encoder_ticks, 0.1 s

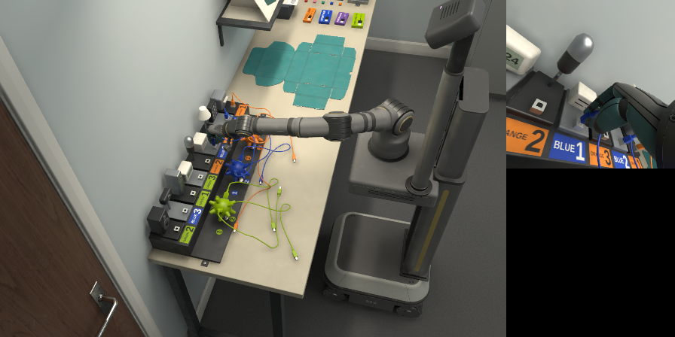R joints -52 67 -61 67 31 27 34, 688 147 120, 25 -6 -97, 90 -34 26, 0, tips 4 34 102, 13 49 106, 5 38 53. Torso joints 573. Base. Camera 105 1312 1491, 23 -60 -77, -96 -27 -7
1457,2810,1351,2805,2402,2353,2440,0,4,34,102,13,49,106,5,38,53,573,0,0,2048

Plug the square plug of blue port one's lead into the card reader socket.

1463,2817,1359,2801,2406,2349,2440,0,19,71,78,24,6,73,5,37,54,573,0,0,2048
